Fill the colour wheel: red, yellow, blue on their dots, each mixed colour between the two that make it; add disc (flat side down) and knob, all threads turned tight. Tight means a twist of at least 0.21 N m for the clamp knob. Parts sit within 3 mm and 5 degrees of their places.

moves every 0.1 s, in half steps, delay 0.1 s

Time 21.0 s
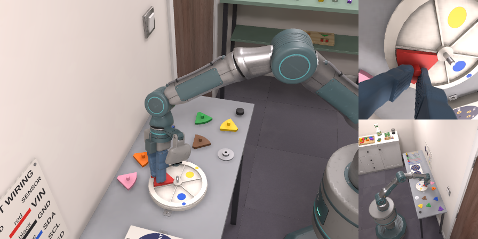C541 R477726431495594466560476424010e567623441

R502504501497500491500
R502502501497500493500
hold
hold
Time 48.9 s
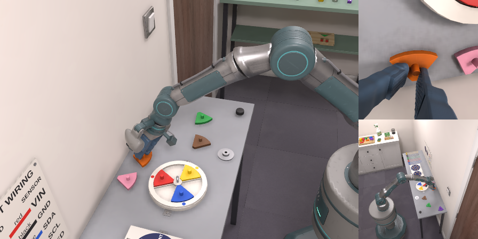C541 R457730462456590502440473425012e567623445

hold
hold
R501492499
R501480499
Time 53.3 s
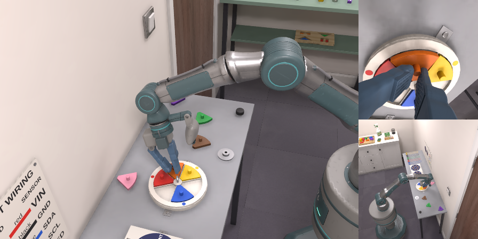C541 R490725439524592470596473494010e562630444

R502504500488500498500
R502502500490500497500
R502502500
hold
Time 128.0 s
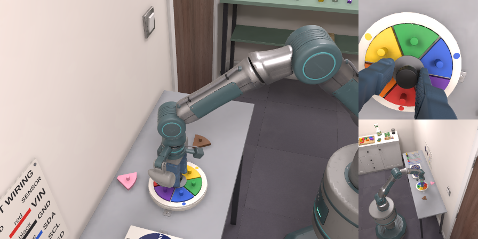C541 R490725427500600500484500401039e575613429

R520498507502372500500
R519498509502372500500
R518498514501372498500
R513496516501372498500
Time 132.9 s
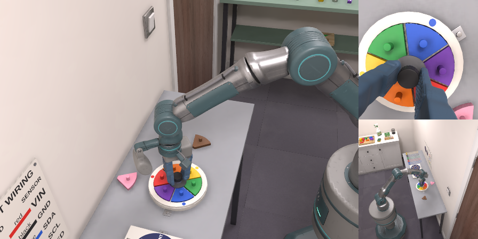C541 R487725430501600501406501467029e572616430

R501498504500530500500
R501498504500526500500
R501498502500516502500
hold
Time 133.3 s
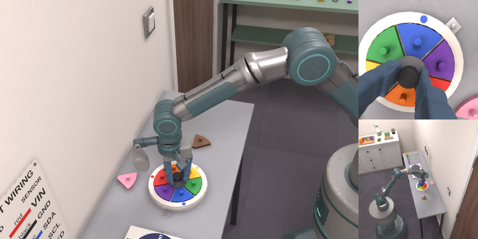C541 R487725431501600501402501483029e572616430

hold
hold
R502498500500500502513
hold
hold
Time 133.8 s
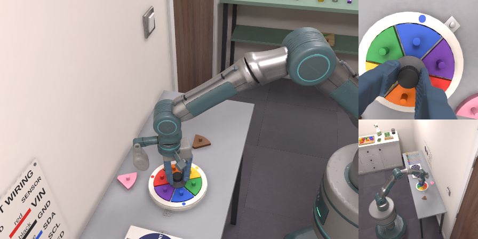C541 R487726431501600501401501484037e572616430

hold
R502494500
R500484500
R498466500
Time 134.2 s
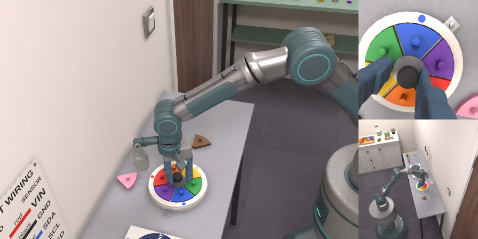C541 R487725431501600501401501484042e572616430

R498440500
R500422500
R502412500
R502416500
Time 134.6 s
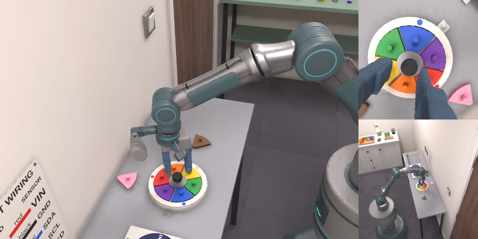C541 R486711430500600501401500484042e576612430

R502434502
R502458502
R502480500
R502492500
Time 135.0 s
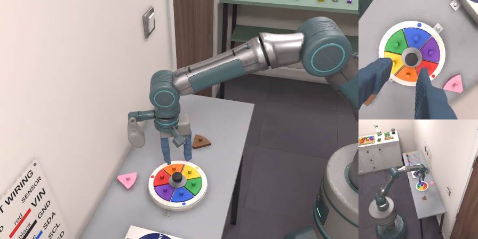C541 R486702431500600501401500484042e578610430

hold
hold
hold
hold
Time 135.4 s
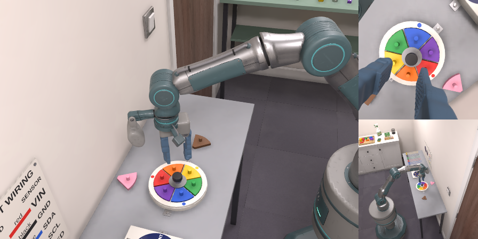C541 R486702431500600501401500484042e578610430

hold
hold
hold
hold
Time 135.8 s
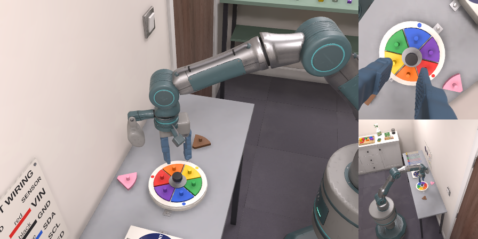C541 R486702431500600501401501484042e578610430

done
